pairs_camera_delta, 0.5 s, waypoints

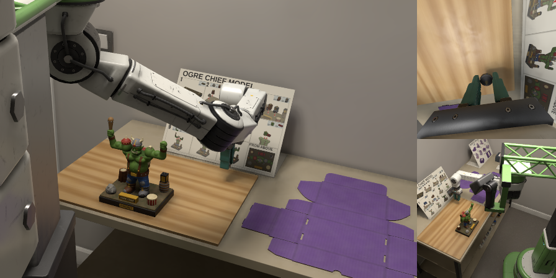R 57 74 1561, -6 90 44, 35 -39 85, 28. Base. Camera 1651, 7 -90 -43

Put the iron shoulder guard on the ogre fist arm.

position x=-119 y=-79 z=-128 rotation rx=-0.3 ry=-0.1 rz=+0.3 grip=-4 | base forward=+0 left=+0 turn_left=+0.0
